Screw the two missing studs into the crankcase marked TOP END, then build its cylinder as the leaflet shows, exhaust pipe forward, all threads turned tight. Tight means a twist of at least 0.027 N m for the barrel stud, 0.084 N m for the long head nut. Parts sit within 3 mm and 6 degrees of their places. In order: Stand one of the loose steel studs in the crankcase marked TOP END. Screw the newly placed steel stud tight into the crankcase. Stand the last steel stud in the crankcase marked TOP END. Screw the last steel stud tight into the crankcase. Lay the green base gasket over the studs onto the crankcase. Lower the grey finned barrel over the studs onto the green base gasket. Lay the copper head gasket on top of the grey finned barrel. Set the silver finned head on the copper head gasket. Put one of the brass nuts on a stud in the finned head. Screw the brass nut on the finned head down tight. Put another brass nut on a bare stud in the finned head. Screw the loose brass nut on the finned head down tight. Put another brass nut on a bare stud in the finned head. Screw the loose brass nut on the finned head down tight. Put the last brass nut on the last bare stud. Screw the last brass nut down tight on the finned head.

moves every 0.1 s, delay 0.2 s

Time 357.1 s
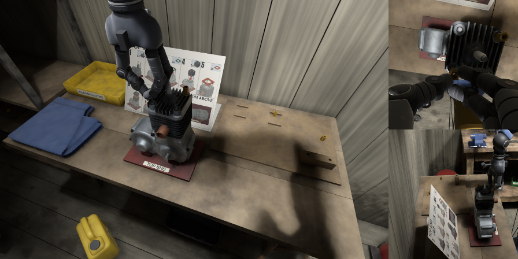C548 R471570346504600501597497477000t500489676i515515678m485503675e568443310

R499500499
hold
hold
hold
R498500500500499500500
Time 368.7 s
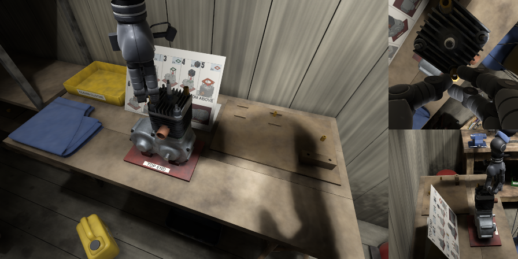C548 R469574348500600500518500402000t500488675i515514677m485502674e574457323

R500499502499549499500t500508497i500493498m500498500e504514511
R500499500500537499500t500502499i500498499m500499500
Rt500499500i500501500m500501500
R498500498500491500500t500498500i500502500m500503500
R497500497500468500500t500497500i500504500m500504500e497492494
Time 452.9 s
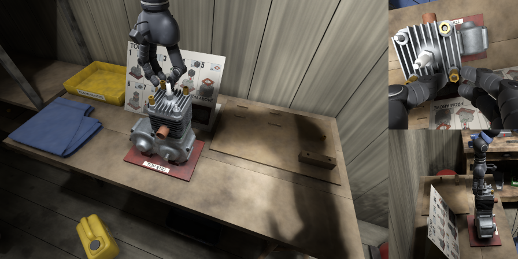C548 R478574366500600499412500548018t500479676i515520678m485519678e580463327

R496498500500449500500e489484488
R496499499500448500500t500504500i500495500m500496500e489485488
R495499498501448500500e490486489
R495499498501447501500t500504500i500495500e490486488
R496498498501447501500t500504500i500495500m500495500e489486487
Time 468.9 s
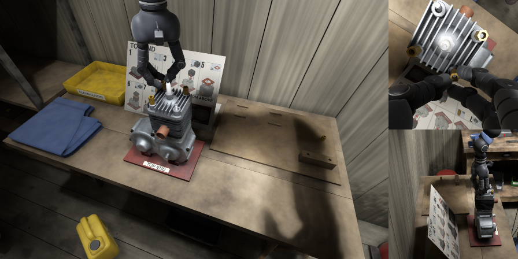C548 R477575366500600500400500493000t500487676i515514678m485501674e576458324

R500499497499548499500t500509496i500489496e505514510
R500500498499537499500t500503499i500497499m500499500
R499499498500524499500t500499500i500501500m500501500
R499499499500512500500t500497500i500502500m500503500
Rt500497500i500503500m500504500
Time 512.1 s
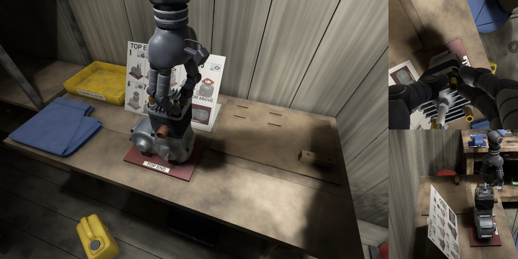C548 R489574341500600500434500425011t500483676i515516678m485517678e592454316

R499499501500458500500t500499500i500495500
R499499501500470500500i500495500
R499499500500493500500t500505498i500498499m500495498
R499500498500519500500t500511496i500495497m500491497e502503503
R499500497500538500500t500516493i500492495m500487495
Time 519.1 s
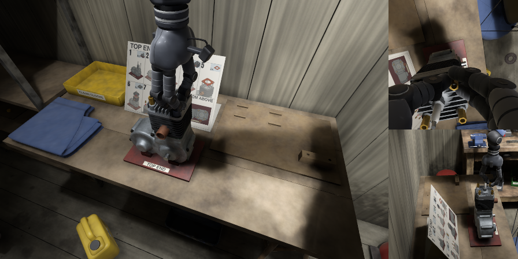C548 R489574341500600500435500424000t500486675i515501674m485515678e593454316

R495499497500550500500e501511510
R495499498500550500500e502511510
R495499499500548500500t500509496m500490496e501511510
R496499499499537500500t500503499i500499500m500497499e500509507
R497499499499520500500t500499500i500501500m500501500
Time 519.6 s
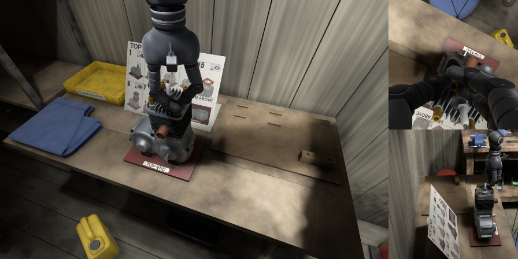C548 R488574340500600500400500505000t500486676i515501674m485514679e593459320

R499499499500493500500t500498500i500503500m500502500
R500500499500470500500t500497500i500504500m500503500
R501499499500456500500t500496500i500507501m500504500e500492493
R502499499501452500500t500494500i500513502
R502499500501450500500t500496500i500513503m500502499
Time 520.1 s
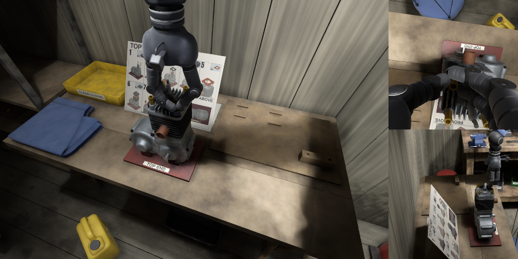C548 R487574340500600500402500519003t500483676i515502674m485517679e593461321

R502500501500450500500t500499500i500511503e499491492
R501499502500449500500t500504500i500500502m500494499
R500498502501449500500i500498501m500495500
R500499501501449500500e498491491
R500499502501450500500t500504500i500496500m500495500
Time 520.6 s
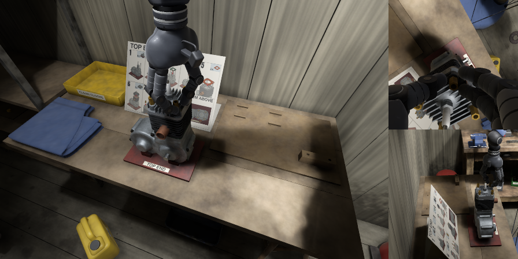C548 R489575341500600499423500436015t500480676i515517677m485519678e592455317

R500499502500451500500i500496500m500495500e496491491
R499499502500459500500t500504501m500500499
R498499501500473500500t500499500i500496500m500501499
R499499499501498500500t500501500i500499500m500497499
R499499498500524500500t500506497i500496498m500492498e504505505
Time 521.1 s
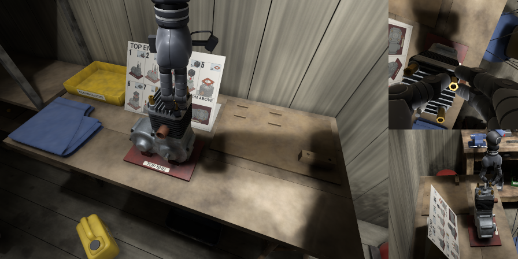C548 R490574343501600499499499400005t500484677i515511678m485514679e591450312

R499499496500541500500t500511495i500494497m500489497
R498499496500548500500t500512494i500493496m500487495e505510509
R498500496500550499500t500512495i500493497m500487495e504511509
R497499496499551499500t500512495m500486495e503511509
R496499497500551500500e503511510
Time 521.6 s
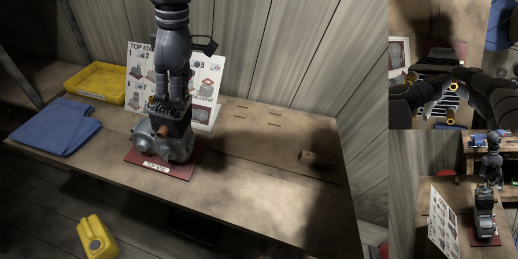C548 R489575342500600500460500408000t500487675i515504675m485513678e592453314

R496499497500550500500m500486494e503511510
R496499497500551500500t500512495m500485494e502511510
R495499498499550500500e501511509
R495499499500550500500e500511510
R496500499500543499500t500506497m500492497e500511510
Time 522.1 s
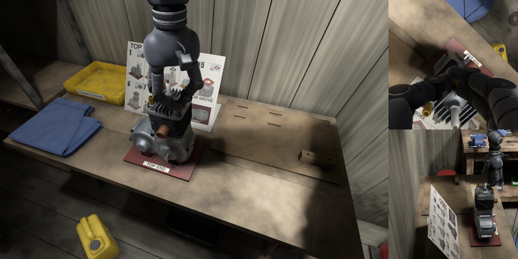C548 R488574341500600500403500476000t500487675i515501674m485513678e593458319

R496500499500531499500t500501500i500501500m500500501e500508507
R497499499500519500500t500499500i500502500m500502500e501505504
Rt500498500i500503500m500503500
R499500499t500497499i500504500m500504499
Rt500494500i500511502m500505500
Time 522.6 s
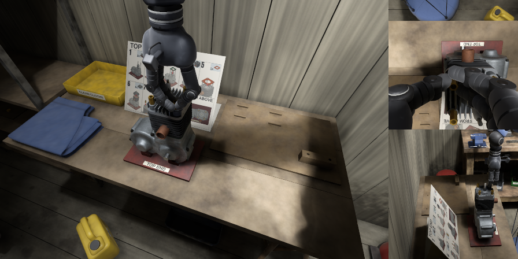C548 R487574340501600500409500541000t500486676i515502674m485514679e593462322

Rt500494501i500512503m500504500
R498499499500499500500t500496501i500512503m500502500
R499499499500487500500i500508502
R501499499500471500500e501495495
R502499499500458500500i500503501
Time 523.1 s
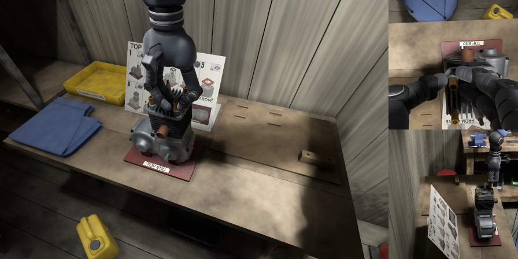C548 R487575340500600500409500542015t500479676i515514676m485520679e593462323

R502499499500452500500
R501499500500450500500e499491491
R501499501501449500500
R501498501501450500500t500504500i500497500m500495499
R501498501501450500500t500505500i500496500m500494499e499491492
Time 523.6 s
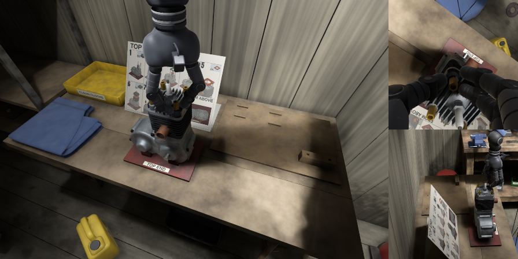C548 R488575341500600499404500472017t500479677i515519678m485520678e593458319

R501499502500450500500i500496500m500494500
R500499502500449500500t500505500i500496500m500495500e496490491
R500499503501450500500t500499500i500496500m500501500
R499499502501456500500t500499500i500496500
R499499501500469500500i500495500e497494495
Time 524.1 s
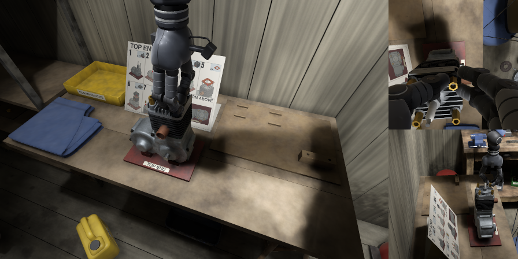C548 R489574342500600499463500407009t500484677i515515678m485515679e592453314

R498499500500491500500i500495500
R498499498500517500500i500495500
R499500496500537500500t500503499i500499499m500498499
R499500496500546500500t500510497i500496498m500493498e505510508
R498499496500549499500t500504500i500499500m500496500e503509508
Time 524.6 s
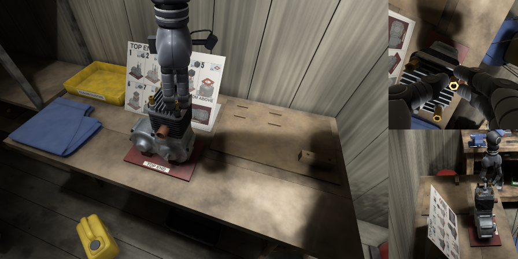C548 R489574343500600500496500400007t500483677i515509678m485516678e591451313

R497499496500550499500t500502499i500498500m500497499e502510509
R496499496500551500500t500507497i500495498m500493497e503512510
R496500497500551500500t500514493i500491496m500489495e503511510
R496499498499550500500i500491496e502511510
R495499498499550500500t500513494m500489496e501511510
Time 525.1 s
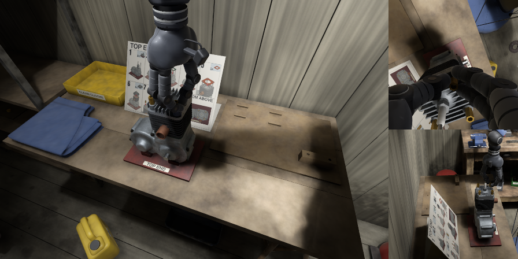C548 R489574341501600500421501439002t500485676i515506677m485515678e593456317

R495499498500551500500e501512510
R495499499500546500500t500508497i500497499m500493498e501511509
R496499499500535500500t500502500i500499500m500498500e500508507
R497499500500517500500t500499500i500501500m500501500
R499499499500491500500t500498500i500503500m500503500
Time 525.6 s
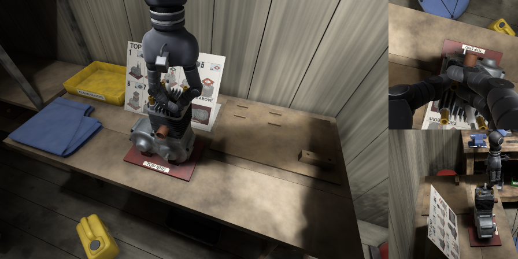C548 R487575340500600500403500523000t500487675i515500675m485514677e593461321

R500500499500468500500t500497499i500505500m500504499
R502499499500456500500t500495500i500508501m500506500e500492492
R502499500500451500500t500494500i500514502
R501498500501450500500t500495501i500513503m500502501
R502499501501450500500t500498500i500511502e499491491
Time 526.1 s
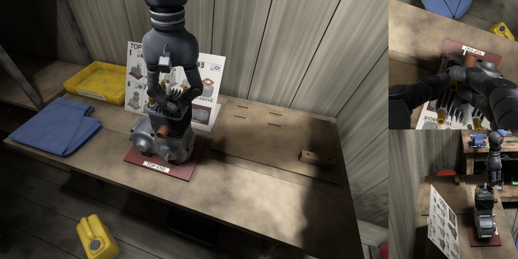C548 R488575340500600500400500500005t500483676i515505675m485518677e593460321

R501499502501450500500t500504501i500499502m500496501
R501499502500450500500i500497501m500495500e498490491
R500499502500449500500m500495500
R499499502501449500500t500505500i500494500m500494500
R499499502501451500500t500506500i500494500m500499500e496491492
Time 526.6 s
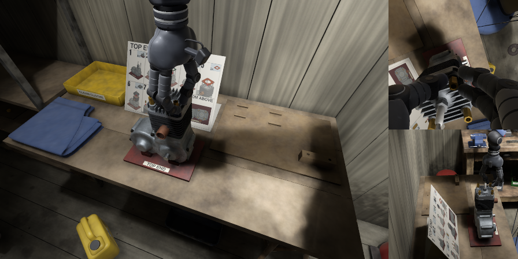C548 R489575341500600500437500422012t500482677i515515678m485518678e592455316

R499499501500460500500t500506500
R499499500500475500500t500503499i500498499m500496499
R499499499500502500500t500507496i500496497m500492497
R499499497500526500500t500513493i500492495m500488495e503505504
R498499496500542500500m500488495
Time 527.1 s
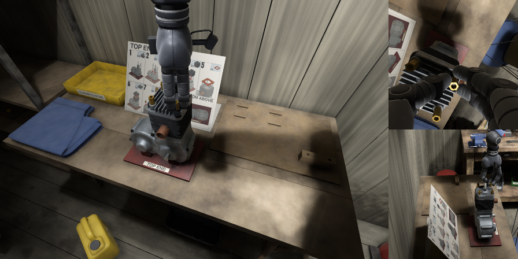C548 R490575343500600500507500400003t500486678i515508678m485516678e591450312

R497499495500548499500t500513493i500494497m500487495
R497499495500550499500t500513494e504511509
R496499496500550500500i500497499m500487495e504510508
R496498496500551500500i500497499e504510509
R495498497500551500500e503511510
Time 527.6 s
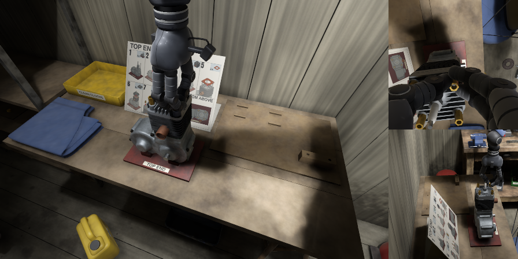C548 R489575341501600500442500418000t500488676i515502674m485514678e592454316

R495499498500551500500e502512510
R495498498500550500500e502512510
R495498499499551500500e501511510
R495499499499543500500t500506498i500499500m500494498
R496499500500530500500t500499500i500501500m500500499
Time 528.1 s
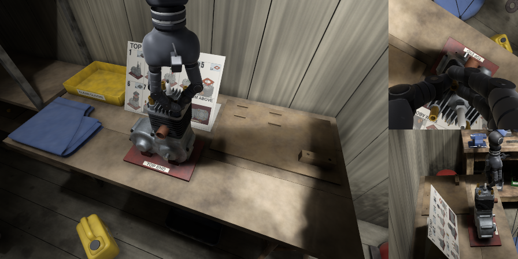C548 R488575340500600500400500495000t500488676i515501674m485514678e593459320

R497499500500517500500t500498500i500502500m500502500
Rt500497500i500503500m500503500
Rt500497499i500504500m500504500
Rt500494500i500511502m500505500
Rt500494500i500513503m500503500
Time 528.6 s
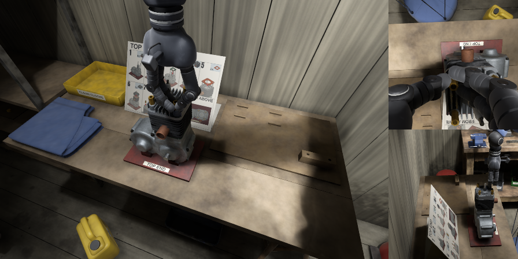C548 R487575341500600500409500542002t500485676i515503674m485516678e593463323

Rt500496500i500512503m500501500
R500499498500487499500t500499500i500508502
R500499498501470500500e500493494
R501499499501458500500
R502498499500452500500
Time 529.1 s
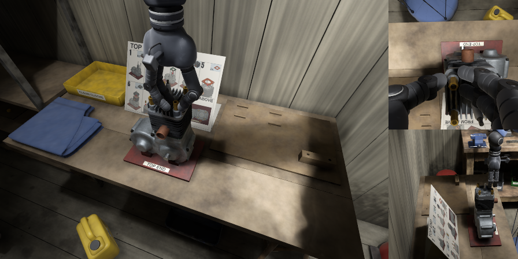C548 R487575340500600500407501536017t500479676i515517677m485520678e593462323

R502498500500450500500e501492491
R501499501500449500500i500501500
R501499501501450500500t500503500i500497500m500496500e499490491
R500499502501450500500t500504500i500496500m500495500
R501499502500450500500t500504500e498491491
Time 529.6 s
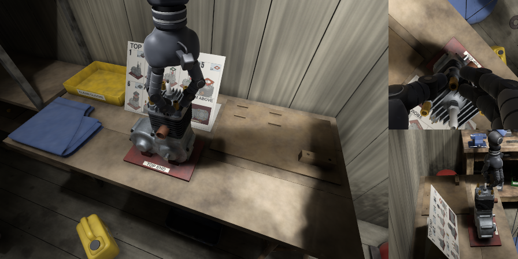C548 R489574341501600500411500455017t500479676i515519678m485520678e593457318

R500499502500449500500t500504500i500496500m500495500
R500499502501450500500t500504500i500496500m500495500e497491491
R499499502501457500500t500504501m500499500
R499499501500469500500t500499500i500496500
R499499500500490500500i500496500
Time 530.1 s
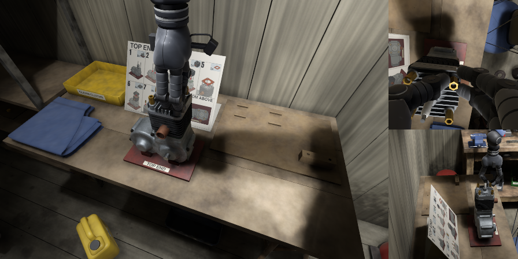C548 R489574342500600500481500402007t500484676i515514678m485515679e591452313

R499499498500516500500i500496500m500500499e502503503
R498499497500537500500t500501499i500499500m500498499
R498499496500546500500t500507498i500498499m500494498e505509508
R498500496500550500500t500513495i500494497m500489496e504510508
R497499496500550500500t500516494i500491496m500486495e503511509
